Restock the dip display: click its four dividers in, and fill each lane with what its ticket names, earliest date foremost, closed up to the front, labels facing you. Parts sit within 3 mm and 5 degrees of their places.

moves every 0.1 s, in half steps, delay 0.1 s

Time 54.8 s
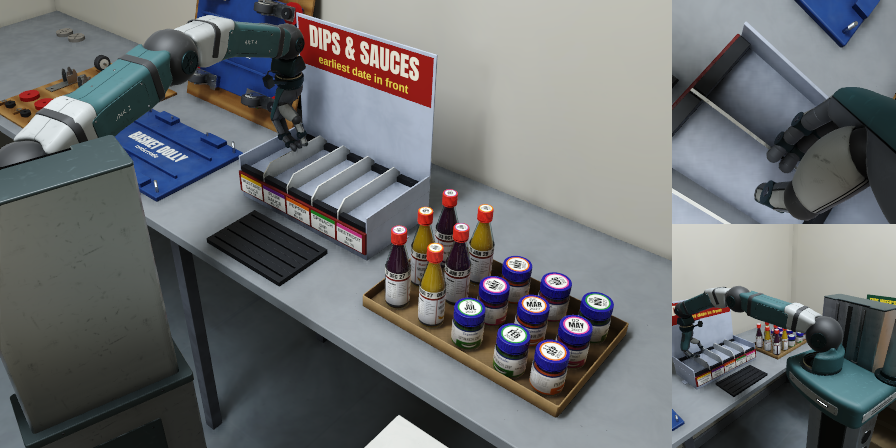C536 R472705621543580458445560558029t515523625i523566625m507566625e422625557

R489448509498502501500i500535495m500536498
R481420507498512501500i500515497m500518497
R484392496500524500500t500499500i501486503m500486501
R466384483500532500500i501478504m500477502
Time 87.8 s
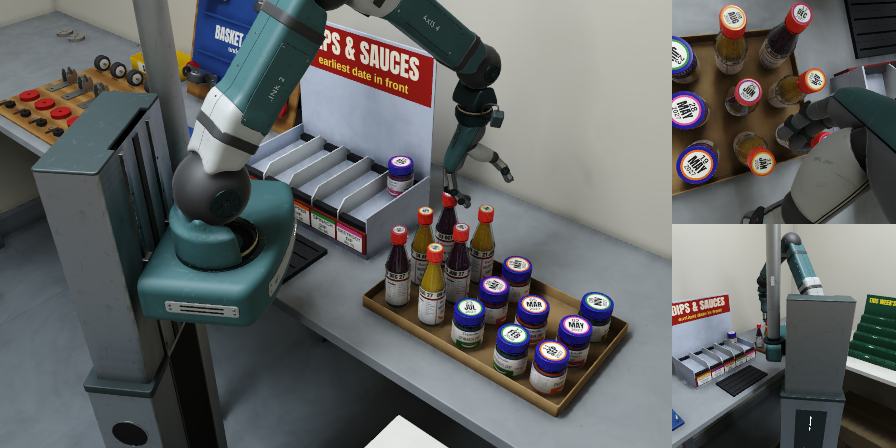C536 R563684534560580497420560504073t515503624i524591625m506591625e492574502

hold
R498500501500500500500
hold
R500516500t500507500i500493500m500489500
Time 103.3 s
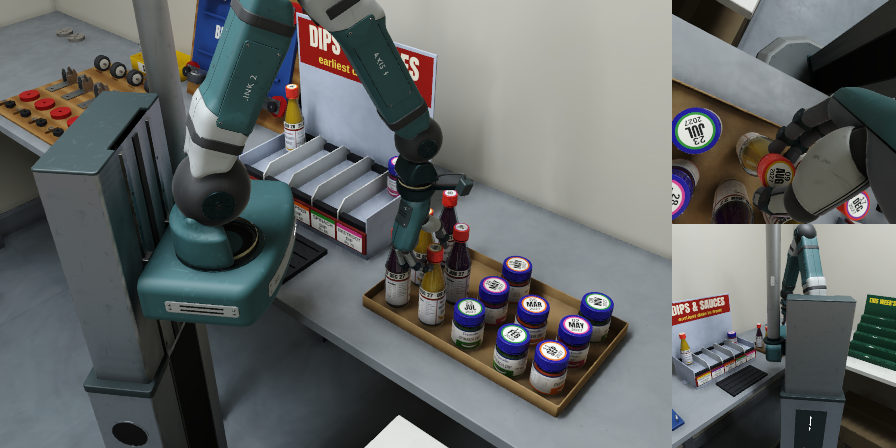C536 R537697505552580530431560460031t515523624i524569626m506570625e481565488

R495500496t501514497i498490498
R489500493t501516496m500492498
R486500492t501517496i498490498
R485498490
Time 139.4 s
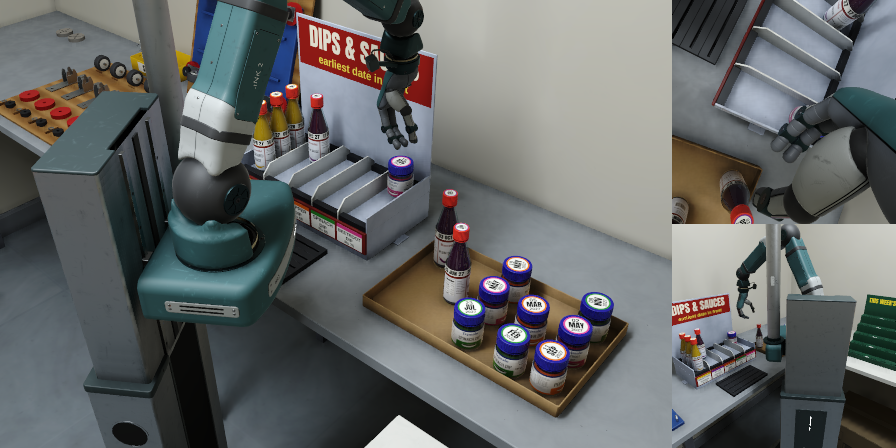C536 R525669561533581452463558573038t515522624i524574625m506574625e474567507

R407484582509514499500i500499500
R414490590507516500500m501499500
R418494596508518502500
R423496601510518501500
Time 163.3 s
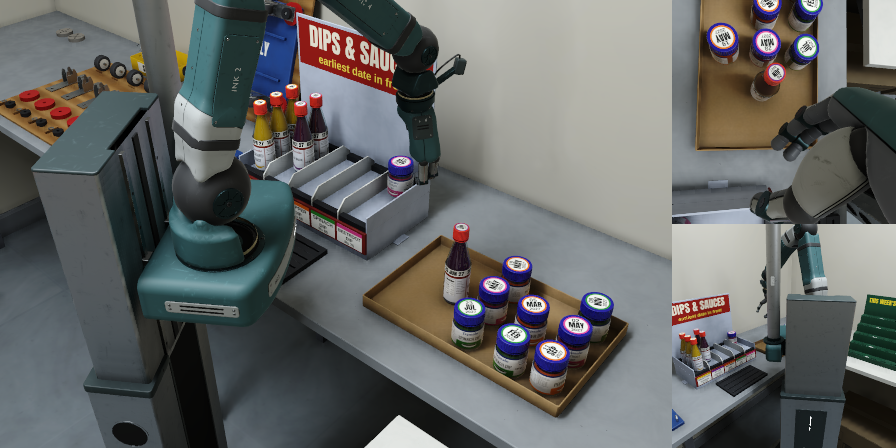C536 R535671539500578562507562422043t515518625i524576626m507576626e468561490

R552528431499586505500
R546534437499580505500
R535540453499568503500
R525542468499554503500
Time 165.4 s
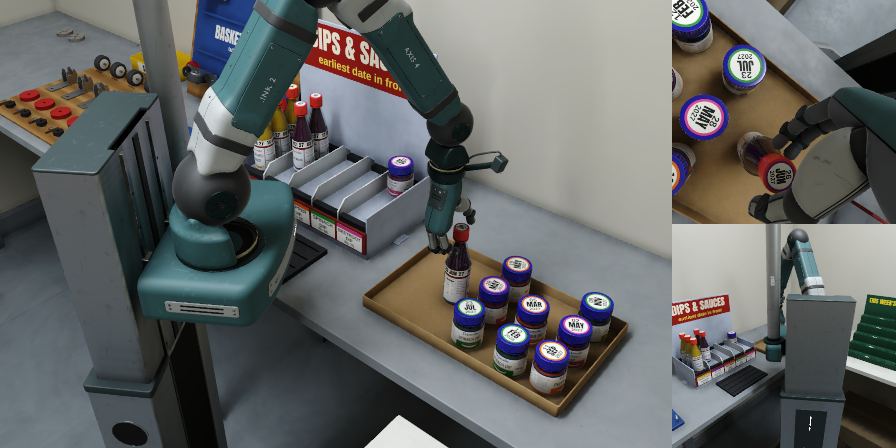C536 R550698519545580540441560446044t515517625i524576626m507576626e490570495

Rt500505500i500494500m500494500
Rt500505500i500494500m500494500
Rt500500499i500494500m500499500
Ri500494500m500500499
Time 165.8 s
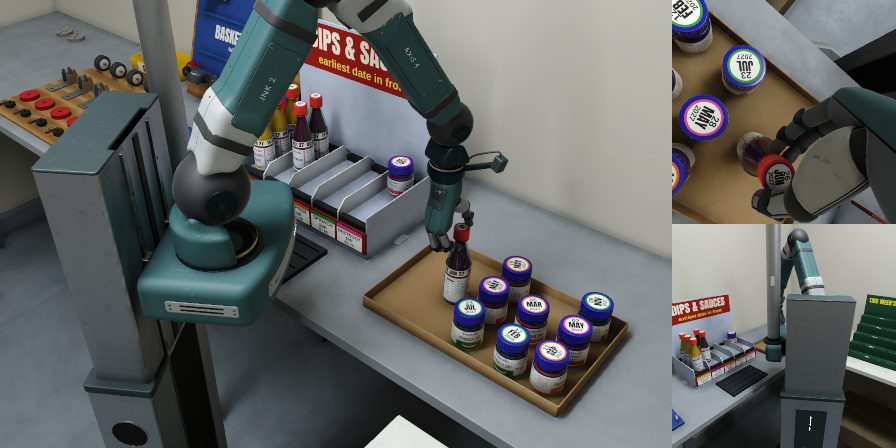C536 R550698519544580540441560446035t515521625i524569626m507572626e490570495

Rt500505499i500498499m500496498
Rt501512498i499496498m500494498
Rt501513498i499495498m500494498
R499500498t501513498i499494499m500493499
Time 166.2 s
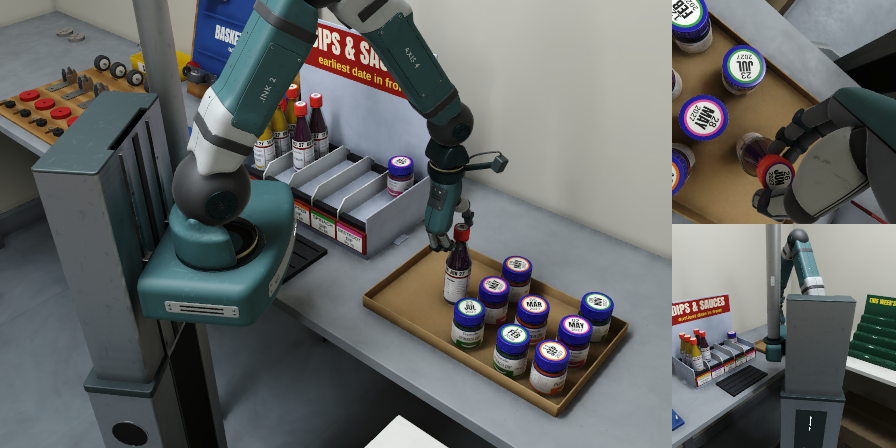C536 R550698519544580540441560446032t515522624i524568625m507571625e490570495

R498500497t501513498
R493500492m500493498
R489500490t501515497i499493498m499492497
R486500488500502500500t501516496m499491497
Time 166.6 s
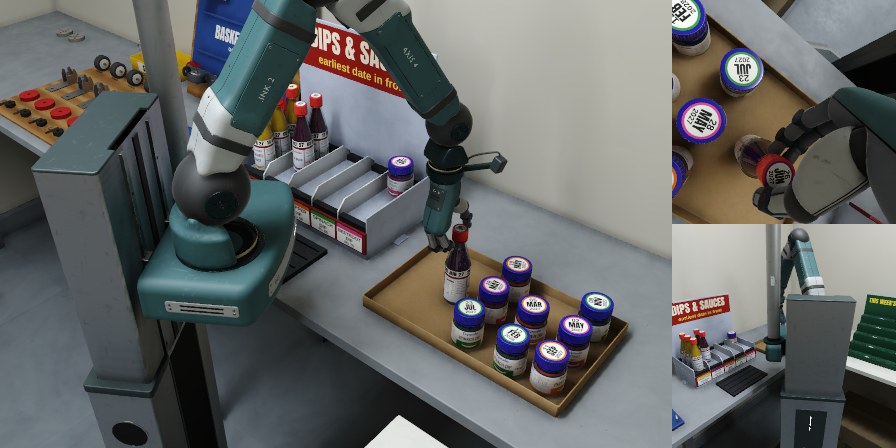C536 R549697518544580540441560446030t515523624i524567625m507569625e489570494

R484498486t501517496i499492498
R487494489
R490490492i498491498m500493498
R495480496502502499500i498490497
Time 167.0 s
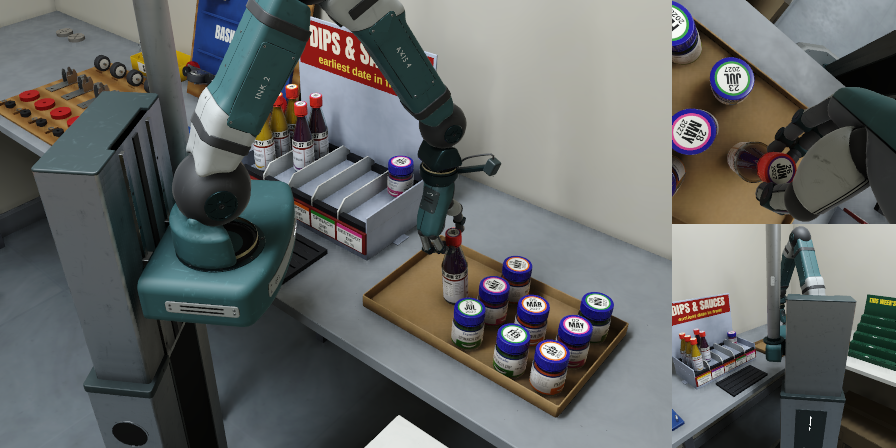C536 R546696516544580540440560447024t515528624i525567626m506567625e487568493

R496470498
R497454502501490497500
R490432506501470497500
R477420521501448497500
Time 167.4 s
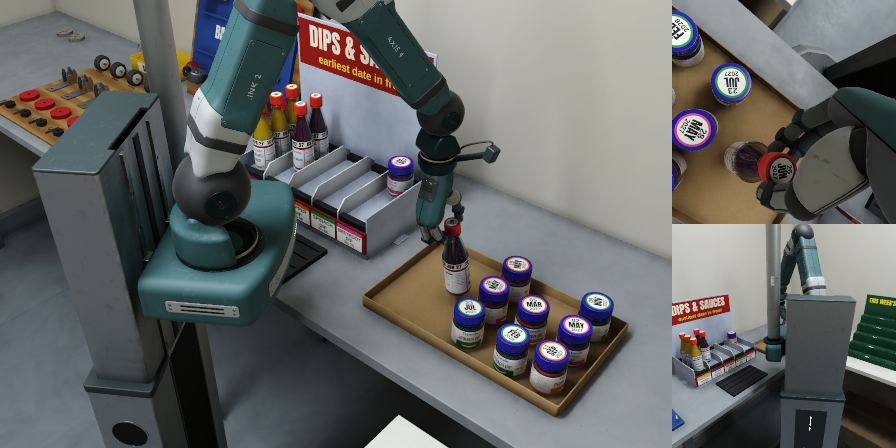C536 R546689516543580542443561444024t515528624i524567625m506567625e482565491

R459424541501426495500
R446438558501412495500
R440450567500408496500
R438462568499408494500
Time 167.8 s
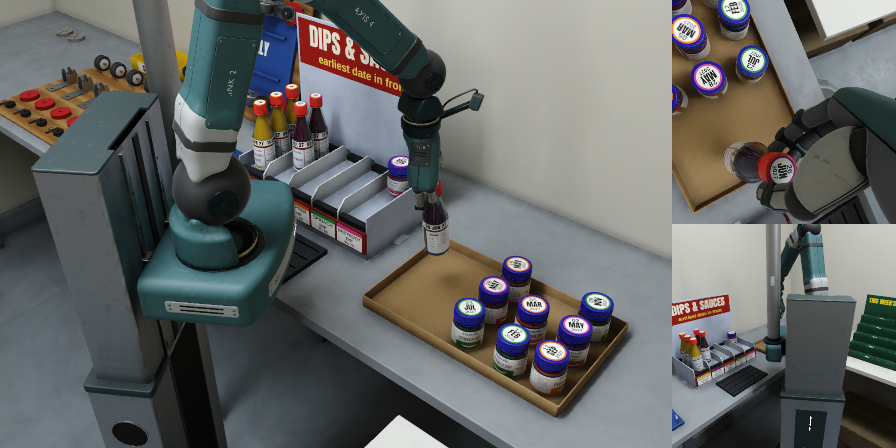C536 R535674526516578560484562423024t515528624i524567625m506567625e468560486

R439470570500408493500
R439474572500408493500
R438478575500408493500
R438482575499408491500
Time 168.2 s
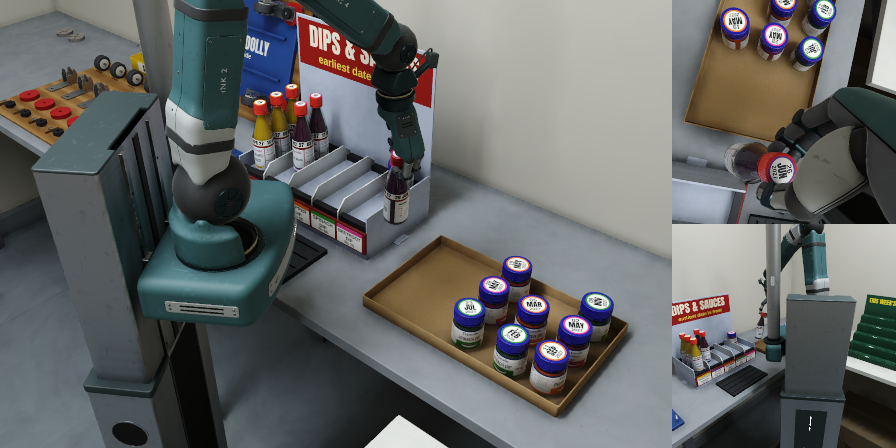C536 R521668541478579558538561431024t515528624i524567625m506567625e460559485

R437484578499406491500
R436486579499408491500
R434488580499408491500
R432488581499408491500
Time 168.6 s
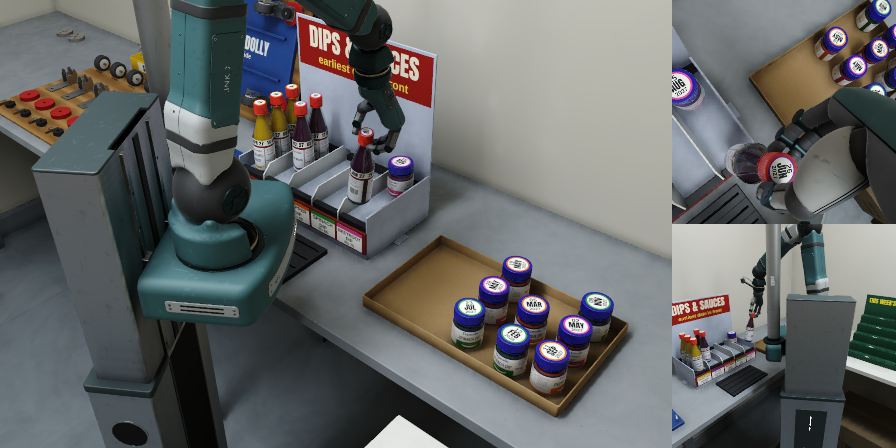C536 R507665556451581532577557472024t515528624i524567625m506567625e459559487

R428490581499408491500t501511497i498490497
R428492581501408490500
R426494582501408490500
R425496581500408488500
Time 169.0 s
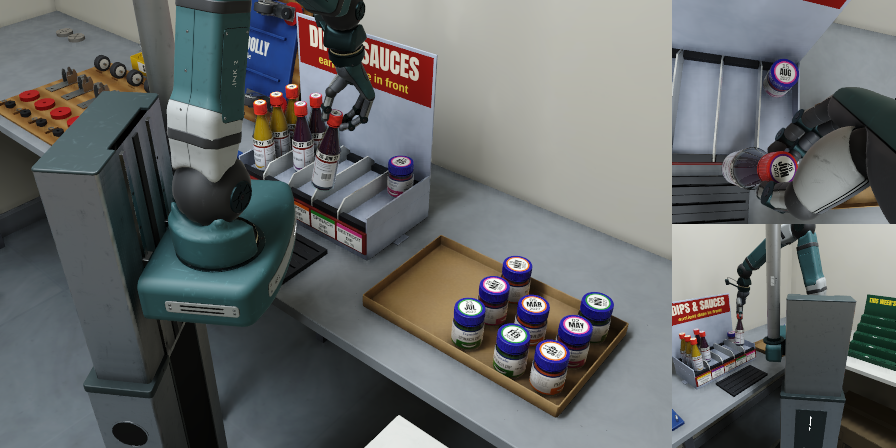C536 R492663571448585495581551528022t515529624i524566625m506566624e459560494

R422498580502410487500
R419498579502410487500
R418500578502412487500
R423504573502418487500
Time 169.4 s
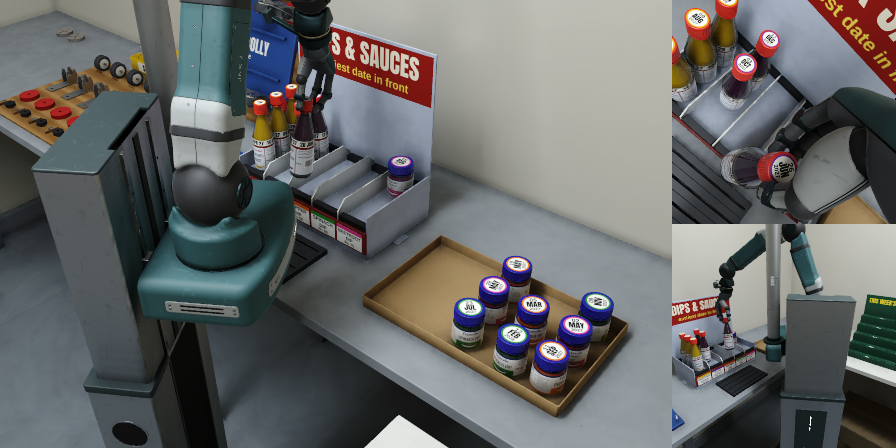C536 R477663586470589465549546574022t515529624i524566625m506566624e458562504

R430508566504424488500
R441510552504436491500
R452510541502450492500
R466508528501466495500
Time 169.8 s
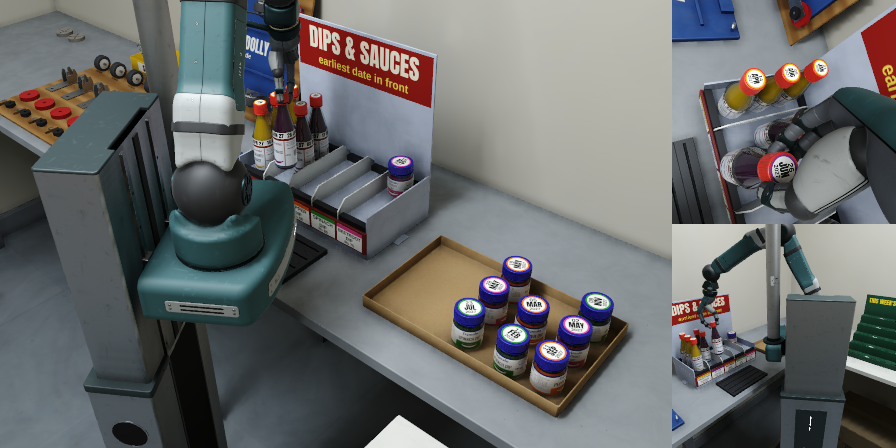C536 R465665598498591458508542590022t515529624i524566625m506566624e456566514

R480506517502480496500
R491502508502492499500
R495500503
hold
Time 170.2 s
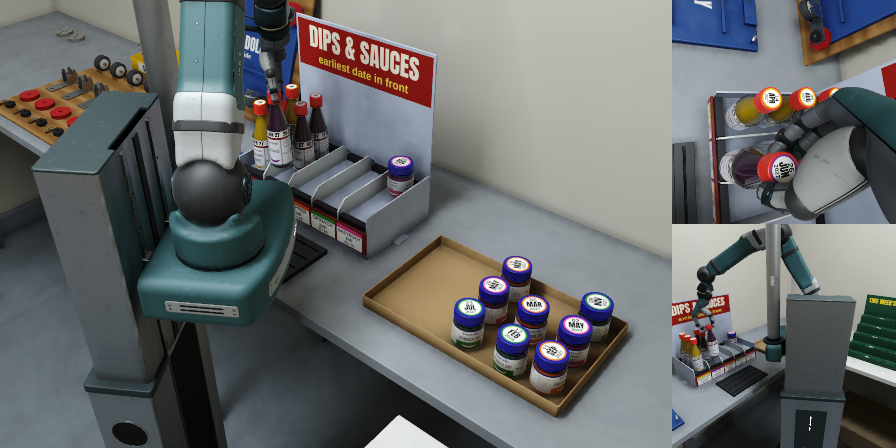C536 R462666601506591459497541591022t515529624i524566625m506565624e454568517

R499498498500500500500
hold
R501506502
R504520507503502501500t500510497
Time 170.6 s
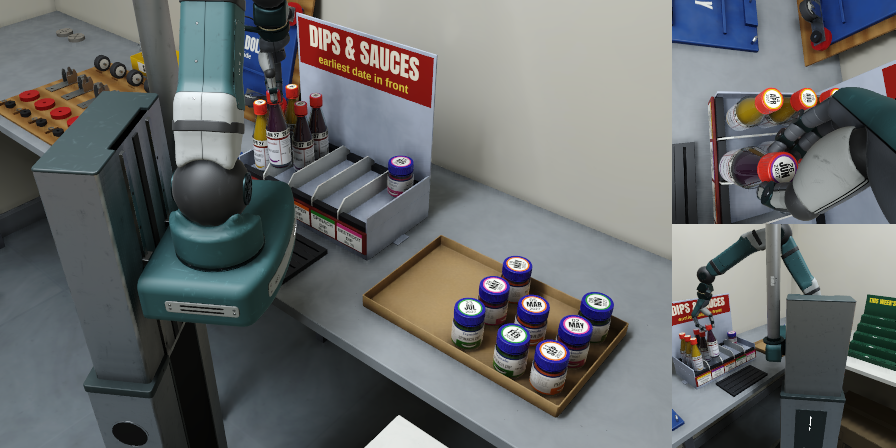C536 R462667601506591459497541591022t515529624i524566625m506565624e454568517

R509532511504506500500
R514538515507508500500
R514536515507510500500
R512532512505508501500
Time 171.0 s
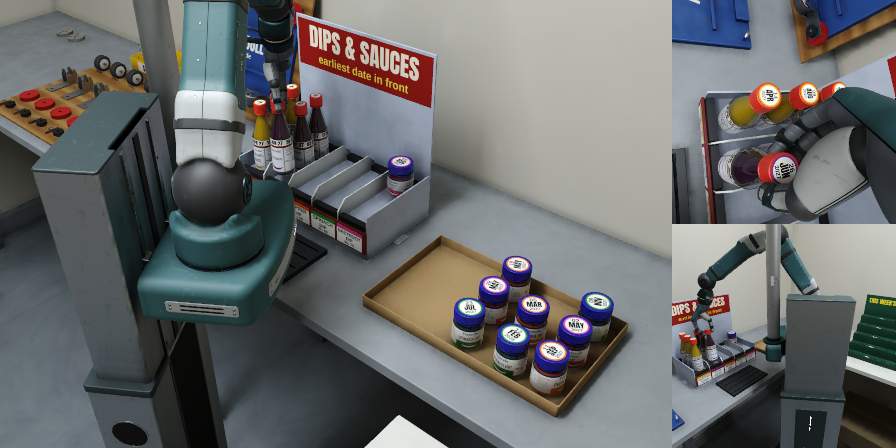C536 R464674604504592462501538593022t514528623i524566625m506565624e455570521

R507524508
R504518502
R500512500
R499508498
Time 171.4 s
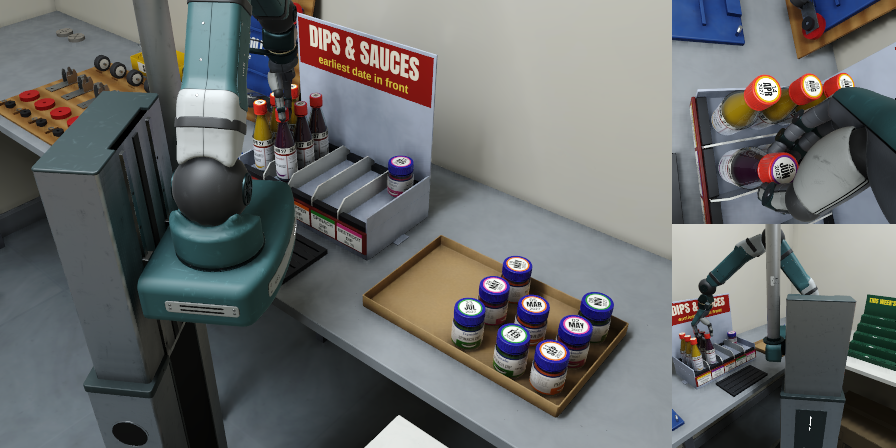C536 R465680606502593463503537593022t514528623i524566625m506565624e456572524

R499504498
hold
R500498500
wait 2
Rt501505499i499495499m500497499
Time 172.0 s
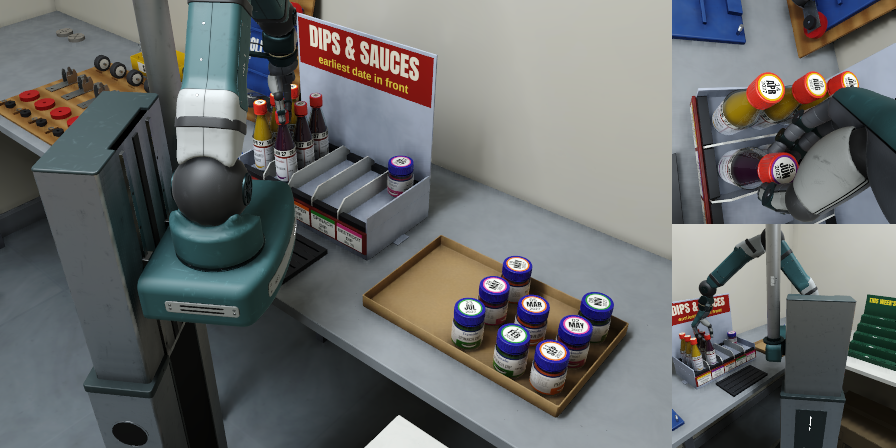C536 R465681606502593464503536593022t514528623i524565625m506565624e456572525

Rt501500500i500500501m500499500
Rt500498500i500502500m500502500
R500500500t500496500i500504500m500504500
Rt500492500i500508499m500509500
Rt501492500i500508500m500508500
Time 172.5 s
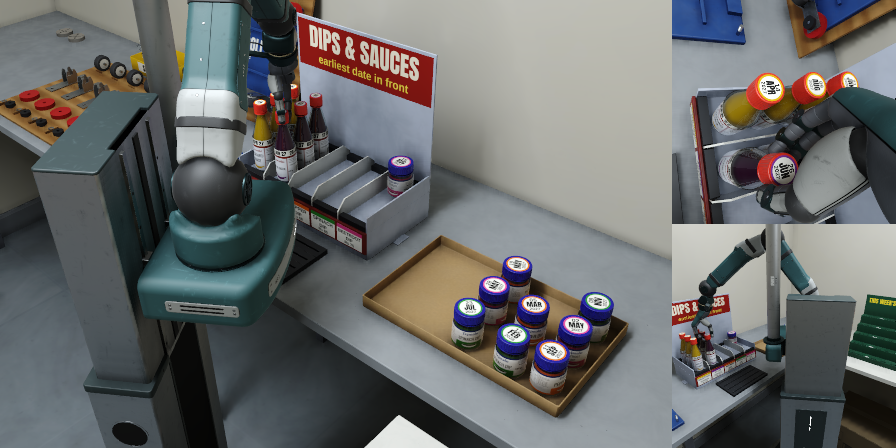C536 R465681606502593464503536593027t514526624i524568625m506568625e456572525

Ri500505500
Rt501498501
R500498500m501501501
R500496500
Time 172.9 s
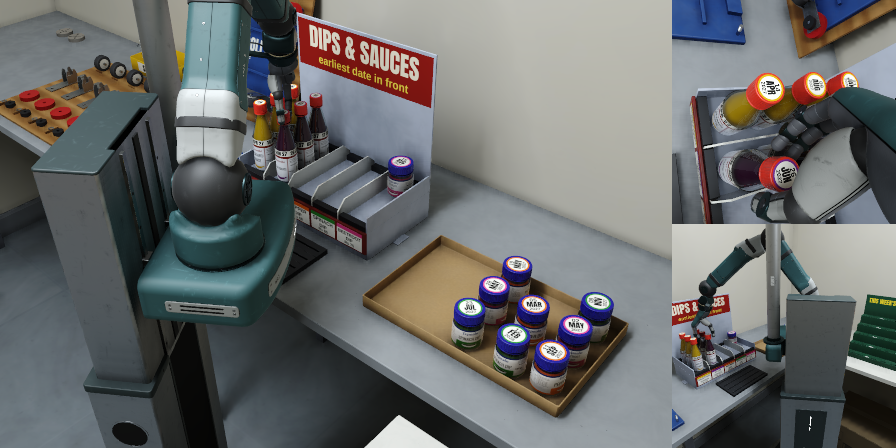C536 R465681606502593464503536593042t515518624i524575625m506575625e456572525

R501490502
R501484502
R501476502
R498468501
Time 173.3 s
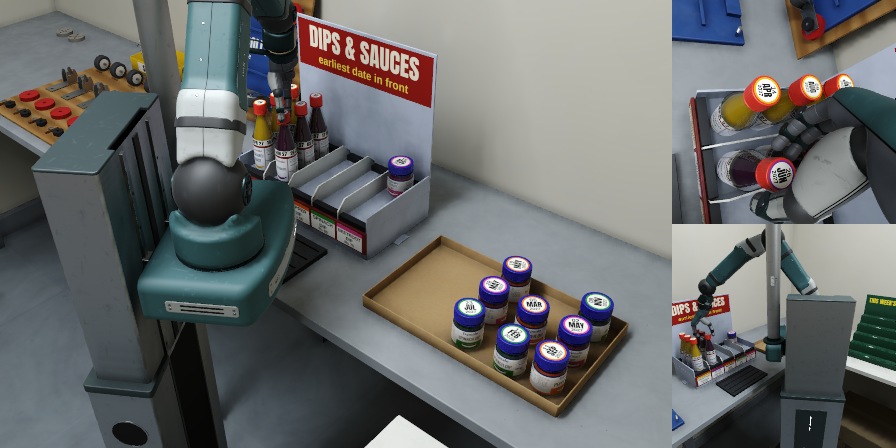C536 R465679606502593464503536593042t515518625i524575625m507576626e456572524

R498456501
R499444503
R515448486499512503500
R539468456497532507500
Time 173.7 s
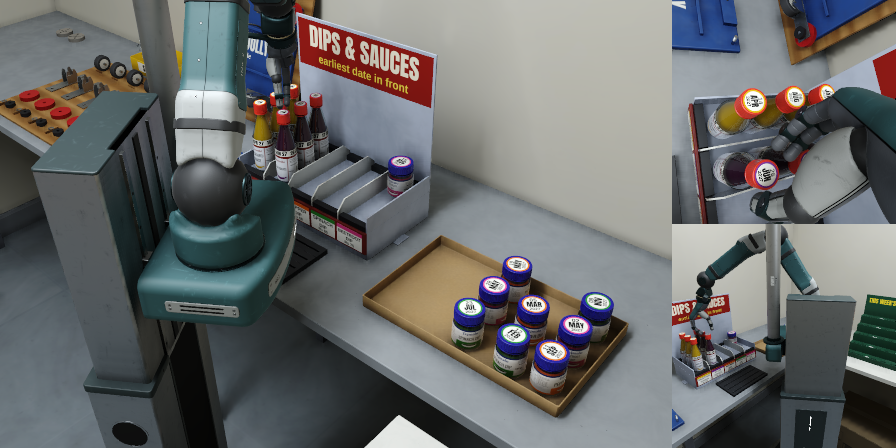C536 R465670607502593464503536593042t515518625i524575625m507576626e455570521

R561486428496552509500
R577496411496564512500
R582502401494572513500
R585504397494574513500
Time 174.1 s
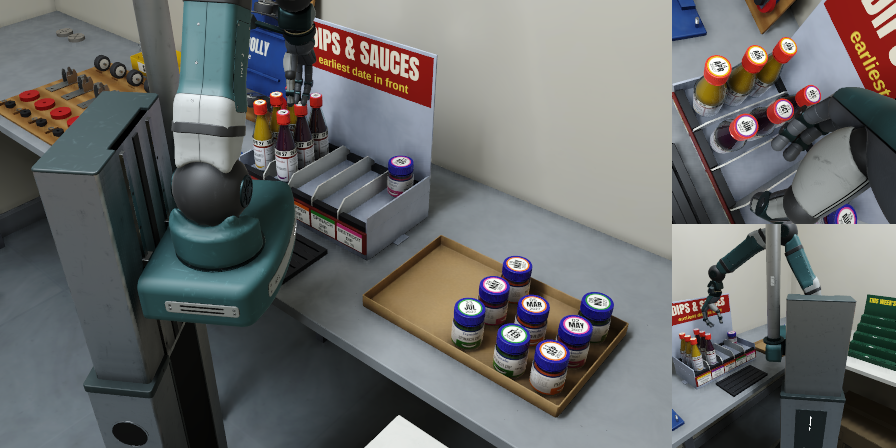C536 R475665593484592464532539586042t515518625i524575625m507576626e458565510

R587506396496576512500
R587506396496578512500
R586506394496582512500
R584508393497584511500
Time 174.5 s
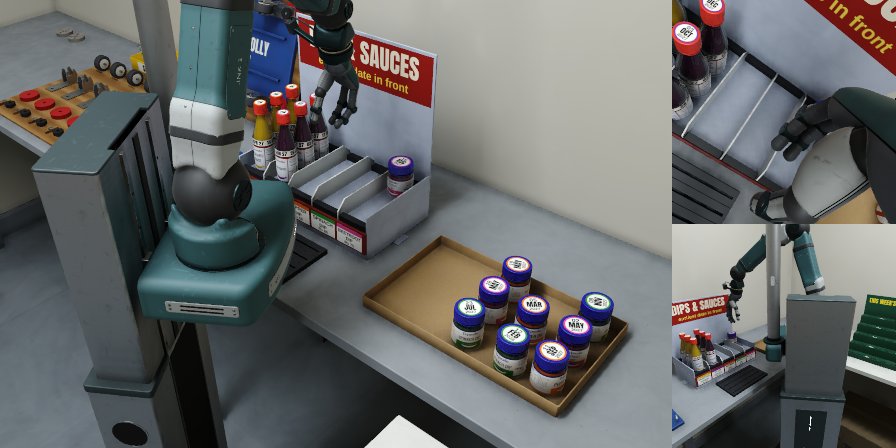C536 R492666572458588478569546555042t515518625i524575625m507576626e460561498

R583510391497584511500
R583510391497584511500
R583510391496584509500
R581510390498586508500
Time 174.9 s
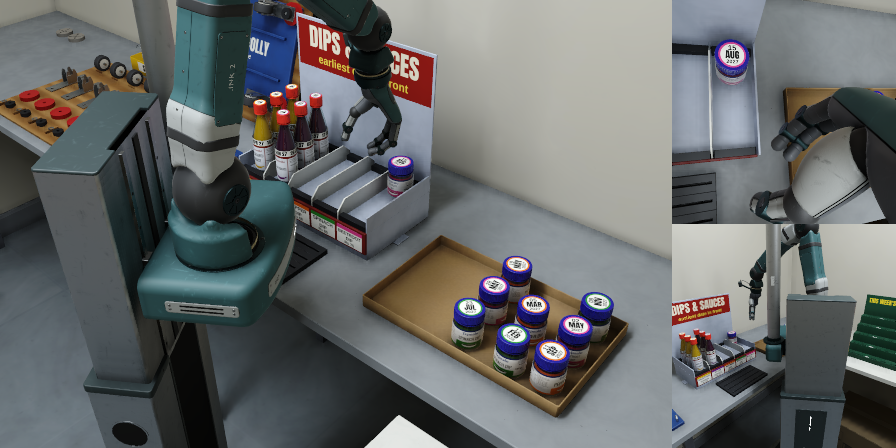C536 R508668551447584507584553504042t515518625i524575625m507576626e461559489

R578512389498586508500
R576514391498586508500
R576516393498586508500
R574518394498584508500
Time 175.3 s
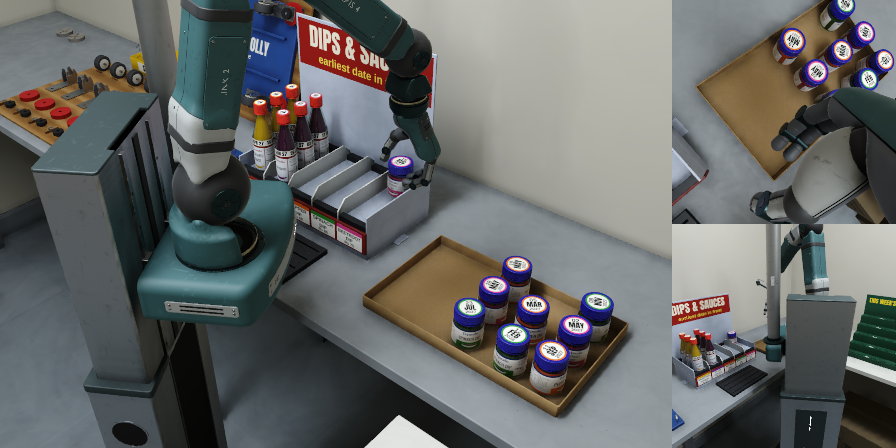C536 R524670530456581538567558454042t515518625i524575625m507576626e463559485

R572518395498582508500
R571520398498580508500
R571524401498578508500
R569526402497576507500
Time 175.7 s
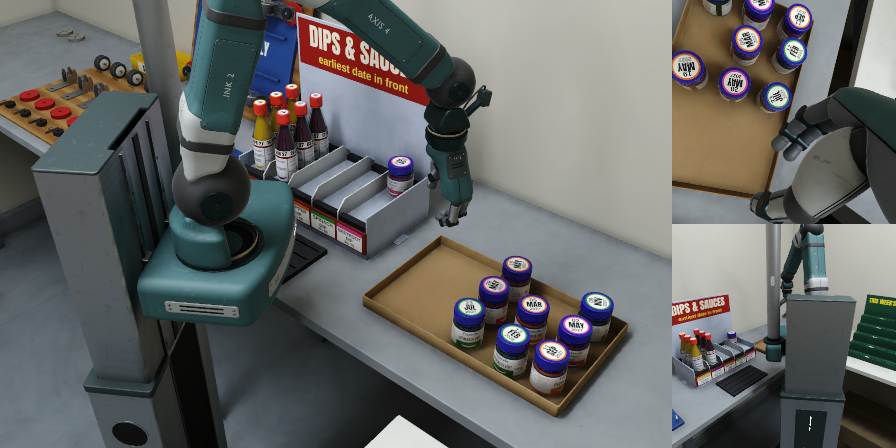C536 R541674509481580557524560424042t515518625i524575625m507576626e472561483

R568530405497576507500
R568534407497574507500
R565544414497568507500
R561552423497562507500
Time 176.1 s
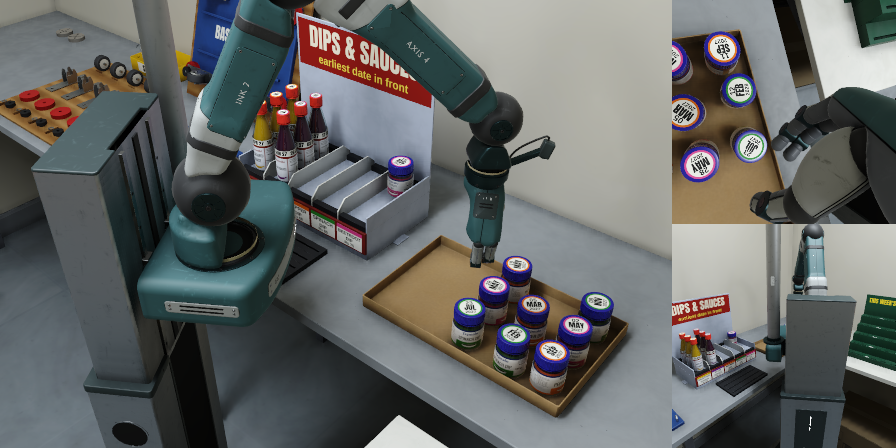C536 R556680488509581558477559422042t515518625i524575625m507576626e485565479

R550558439497554507500
R534562460496542505500
R518550480498528504500
R506524494
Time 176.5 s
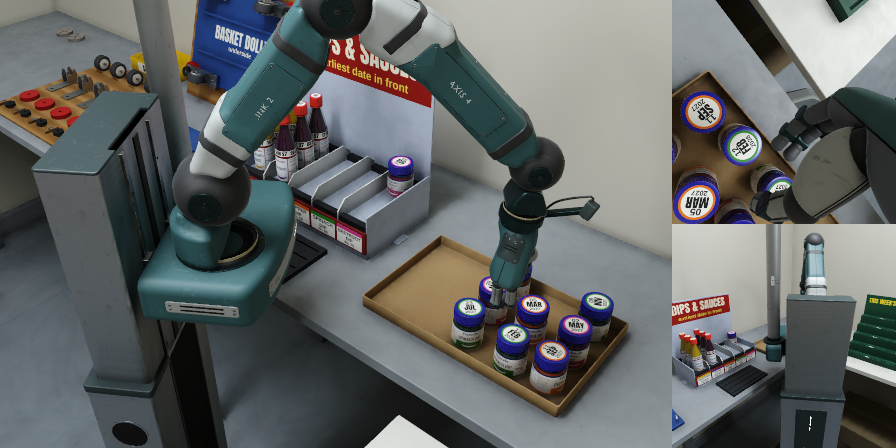C536 R567692474526583549446555436042t515518625i524575625m507576626e499574474

hold
hold
hold
R500530500t500488500i500512501m500511500
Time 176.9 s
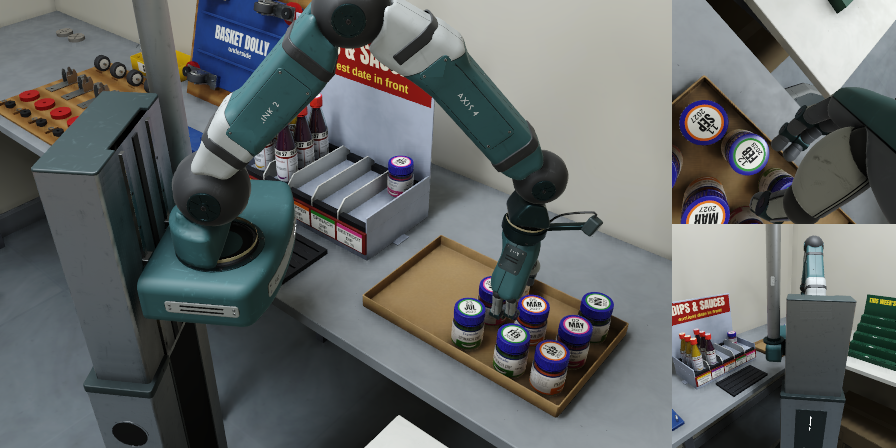C536 R568695473528584547442554439042t515518625i524575625m507576626e502576473

R502560499t500484500i500516501m500515500
R502578499i500513500
R503582501
R500576500
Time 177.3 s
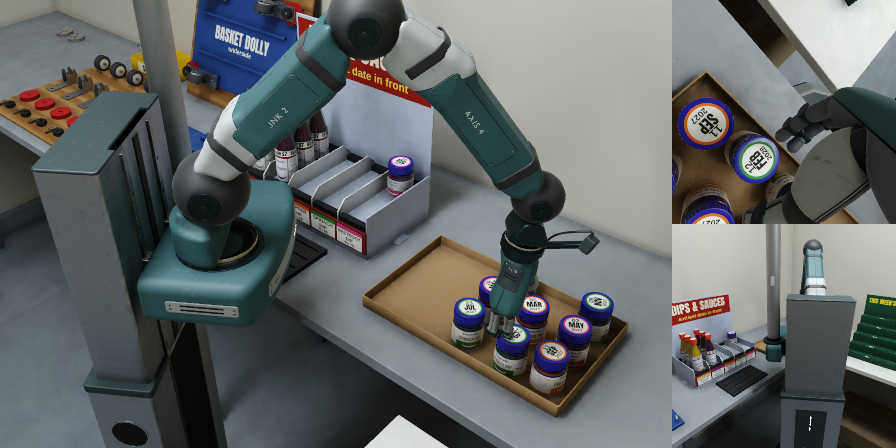C536 R568705473528584547442554439070t515505625i524590626m507589626e507581473

R500564500
R500548500
R500534500
R498518501
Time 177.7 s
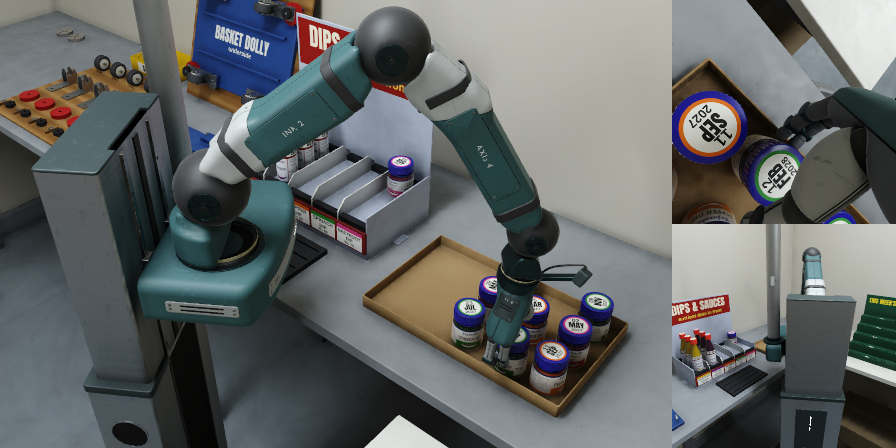C536 R568720473528584547442554439074t515502625i524591626m507591626e515589472

R500506500
hold
hold
Rt500504500i500496500m500495500
hold
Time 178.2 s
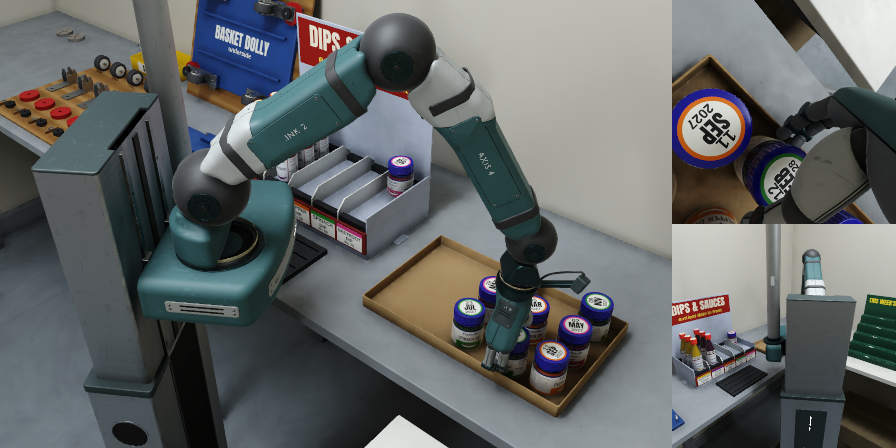C536 R568722473528584547442554439074t515502625i524591626m507591626e516590472

R502500499t500504500i500496500m500495500
Rt500504500i500496500m500495500
Rt500504500i500496500m500500499
Rt500499500i500496500
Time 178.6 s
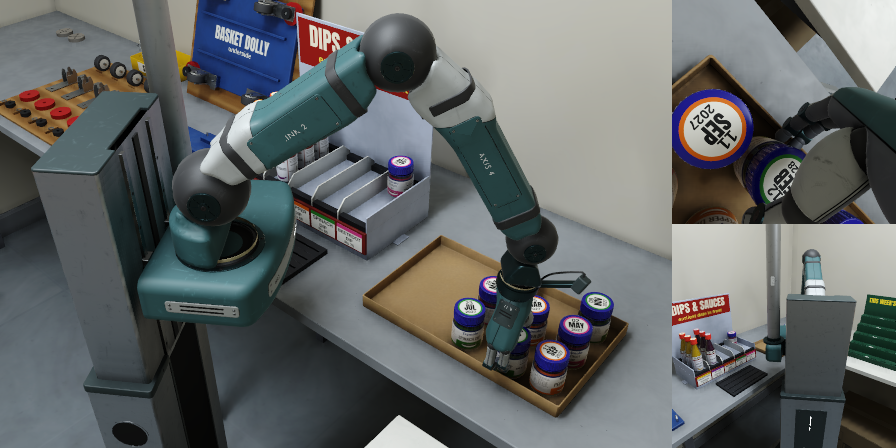C536 R569722473528584547442554439065t515506625i524586626m507586626e516590472

Rt500503500i500499500m500497499
Rt500511500i499496500m500493500
Rt501519499i499493500m500490499
Rt501519499i499492500
Rt501519498i499490499m500489498
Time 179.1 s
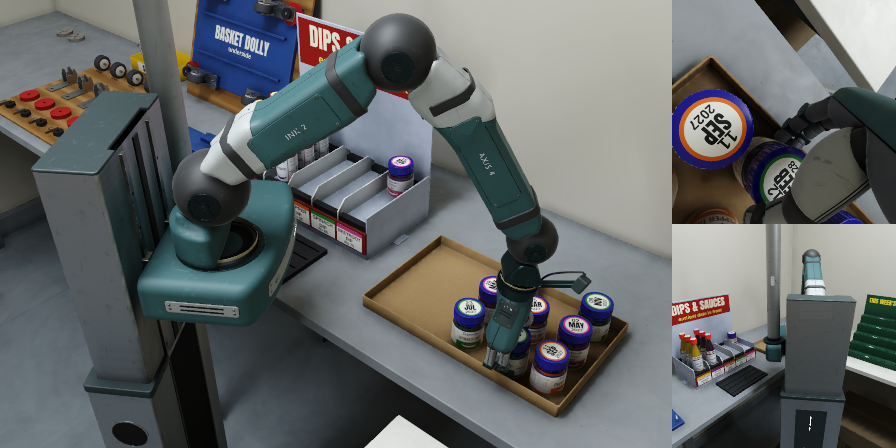C536 R569722473528584547442554439062t515508625i524585626m507585625e516590472

R500500500
R499498498m500488498
R499496498
R498490497
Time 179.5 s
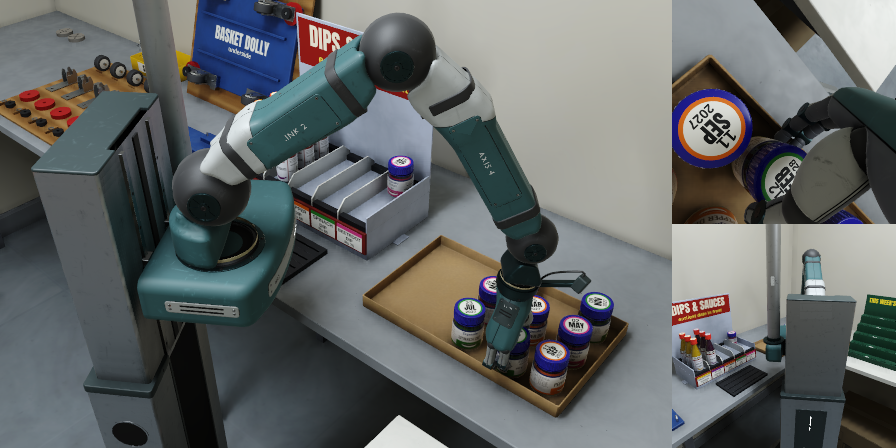C536 R568722473528584547442554439060t515510624i524585625m507585625e516590472

R496484493
R495476491t501518498i499489499m500487498
R494468494t500517498i500489499m500487498
R496450498502482499500t500515498i500489499m500487498
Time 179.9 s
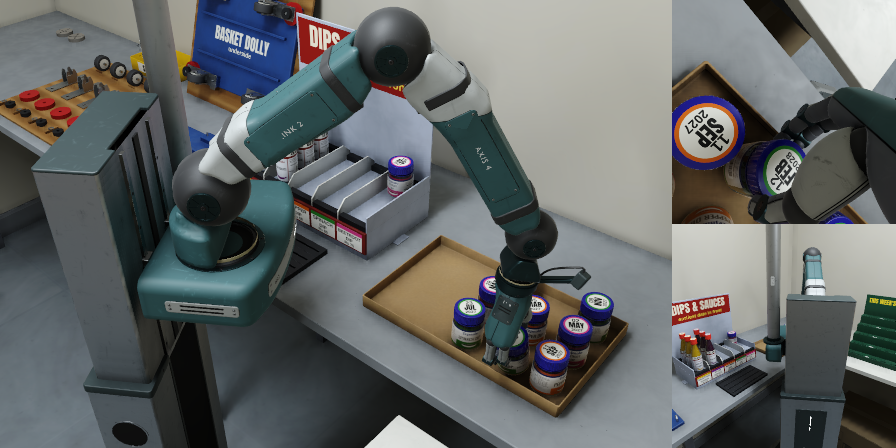C536 R568718472528584547442554439048t516516624i523580625m506580625e514588472

R498430504506460499500i499491499
R497418514509436499500t501516497
R493418527509418499500
R488428542511410498500
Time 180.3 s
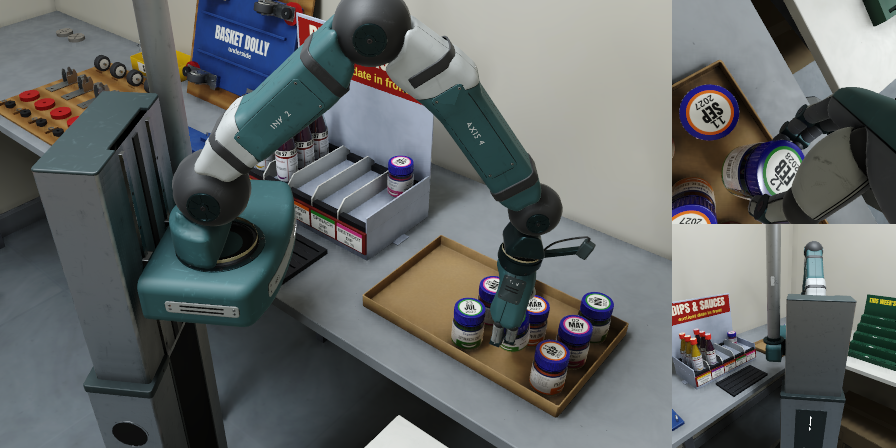C536 R566705474514582556461557428047t515516624i524577625m507578626e507580472

R485438552509410499500
R480446556510410501500
R481452561510408501500
R478460565509408499500
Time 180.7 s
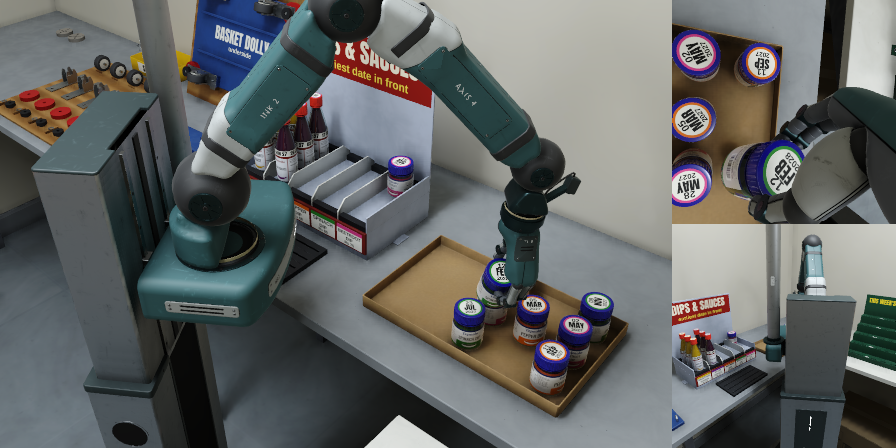C536 R562691485475577558513562423047t515516624i524577625m507578626e500574476

R477466566509410499500
R475470567508410502500
R476474568508410502500
R476476568508410502500
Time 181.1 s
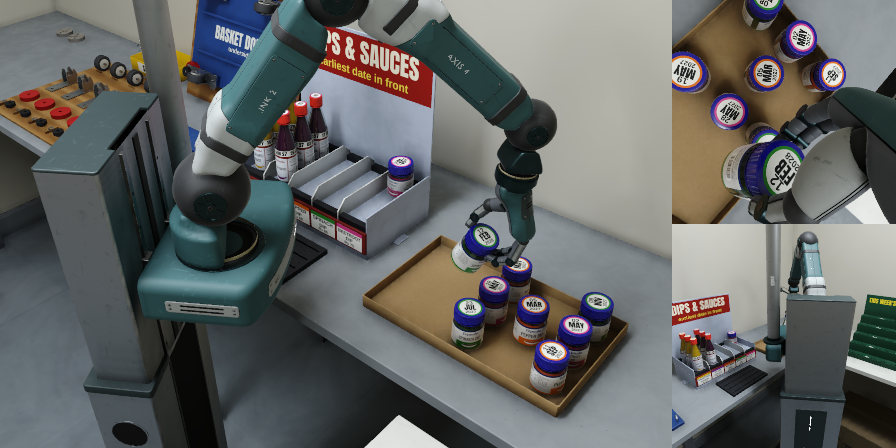C536 R555683498442574535557567452047t515516624i524577625m507578626e496572483

R473478568508410502500
R472480569508410502500
R470482570508410502500
R469486568508410502500
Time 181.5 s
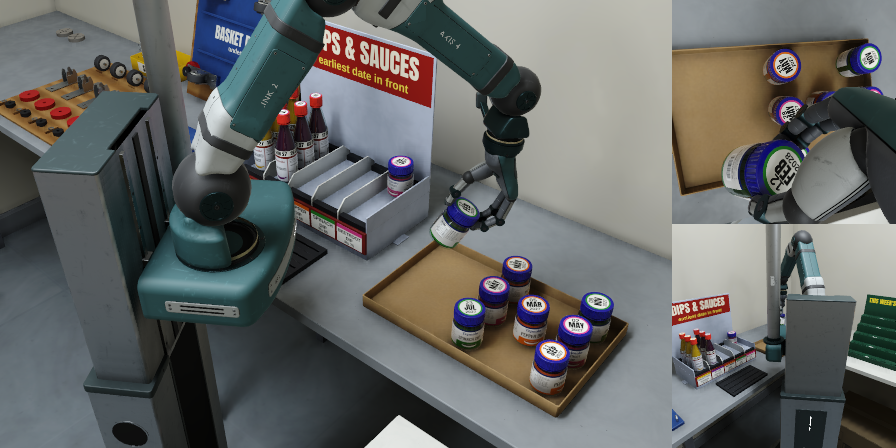C536 R549678513431572495572569502047t515516624i524577625m507578626e493571490

R469488568507410503500
R466488567507410503500
R466490567507410503500
R465490566507410503500
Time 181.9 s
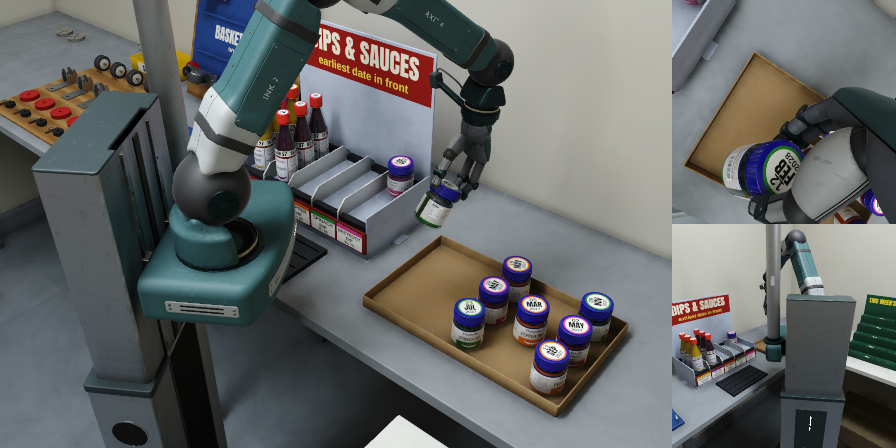C536 R542676526447573456553569550047t515516624i524577625m507578626e490571498

R464492564506410506500t500517498m499488497
R462492565506410506500
R461494563506410506500
R463496562508412505500
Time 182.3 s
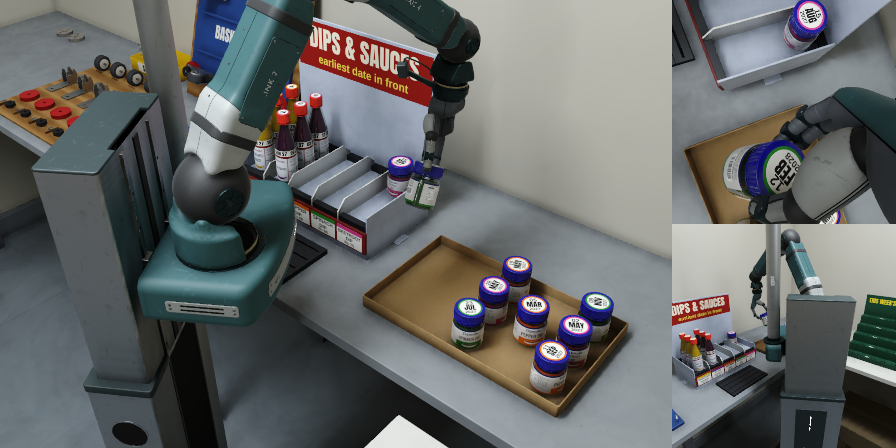C536 R536674540483574435507567574047t515516624i523577625m506578626e486571506

R462498561508412505500
R462498561506410506500
R463498562506410506500
R463502562506410506500
